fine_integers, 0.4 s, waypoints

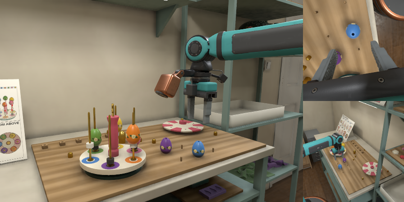R 414 269 149, -1 1 -100, -96 -29 1, 64. Base. Camera -261 583 318, 96 -22 -16, -22 -98 1
41428,26926,14868,-25234,18675,185,6446,0,0,0

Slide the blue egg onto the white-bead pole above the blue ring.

42168,24121,9953,-25168,18756,7,6446,-1,-1,-2
